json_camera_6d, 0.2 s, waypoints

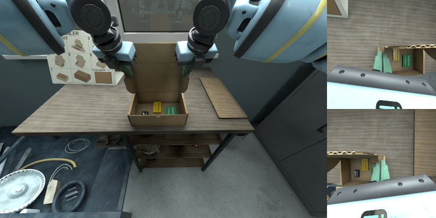R 86 -139 420, -9 31 95, 98 -15 14, 2. L -135 -137 419, 9 32 94, 98 17 -15, 2. Base. Head 0 45. Camera 1147, 0 -71 -71
{"right": {"position": [0.086, -0.139, 0.420], "rotation": [-0.182, -0.939, 0.293, 0.979, -0.147, 0.138], "gripper": 0.002}, "left": {"position": [-0.135, -0.137, 0.419], "rotation": [0.204, -0.931, 0.301, 0.975, 0.166, -0.147], "gripper": 0.002}, "base": [0.000, 0.000, 0.000], "head": [-0.001, 0.786]}

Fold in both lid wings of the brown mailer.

{"right": {"position": [0.081, -0.125, 0.413], "rotation": [0.050, -0.979, 0.197, 0.999, 0.046, -0.023], "gripper": 0.000}, "left": {"position": [-0.130, -0.123, 0.412], "rotation": [-0.026, -0.980, 0.196, 1.000, -0.024, 0.010], "gripper": 0.000}, "base": [0.000, 0.000, -0.001], "head": [-0.001, 0.785]}
